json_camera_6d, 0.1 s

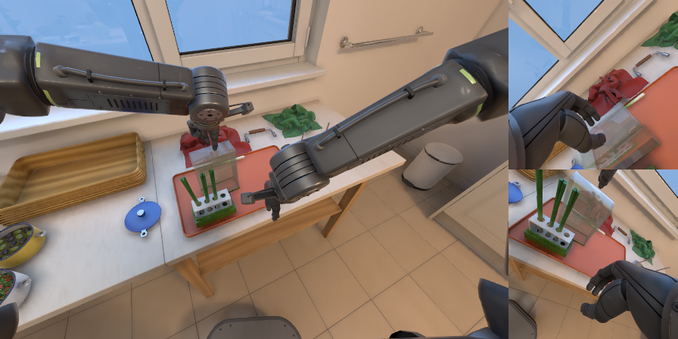R 45 101 448, 4 84 54, -14 -53 84, 20, tips 13 23 104, 20 56 105, 5 56 105, -8 34 55, -18 33 50. L -114 -71 506, 0 68 73, 47 64 -60, 20, tips 13 -23 104, 20 -56 106, 5 -56 105, -8 -34 55, -18 -33 50. Base. Head -3 47. Camera 533, 0 -68 -73
{"right": {"position": [0.045, 0.101, 0.448], "rotation": [-0.990, 0.105, -0.095, -0.137, -0.532, 0.836], "gripper": 0.020, "thumb": [0.013, 0.023, 0.104], "index": [0.020, 0.056, 0.105], "middle": [0.005, 0.056, 0.105], "ring": [-0.008, 0.034, 0.055], "little": [-0.018, 0.033, 0.050]}, "left": {"position": [-0.114, -0.071, 0.506], "rotation": [0.880, -0.344, 0.327, 0.474, 0.644, -0.601], "gripper": 0.020, "thumb": [0.013, -0.023, 0.104], "index": [0.020, -0.056, 0.106], "middle": [0.005, -0.056, 0.105], "ring": [-0.008, -0.034, 0.055], "little": [-0.018, -0.033, 0.050]}, "base": [0.000, 0.000, 0.000], "head": [-0.046, 0.819]}

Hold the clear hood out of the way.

{"right": {"position": [0.045, 0.101, 0.448], "rotation": [-0.990, 0.105, -0.096, -0.137, -0.532, 0.836], "gripper": 0.020, "thumb": [0.012, 0.023, 0.104], "index": [0.020, 0.056, 0.105], "middle": [0.005, 0.056, 0.105], "ring": [-0.008, 0.034, 0.056], "little": [-0.018, 0.033, 0.050]}, "left": {"position": [-0.115, -0.072, 0.506], "rotation": [0.880, -0.344, 0.327, 0.474, 0.644, -0.601], "gripper": 0.021, "thumb": [0.013, -0.023, 0.104], "index": [0.020, -0.057, 0.106], "middle": [0.005, -0.056, 0.105], "ring": [-0.008, -0.034, 0.056], "little": [-0.018, -0.033, 0.050]}, "base": [0.000, 0.000, 0.000], "head": [-0.045, 0.819]}
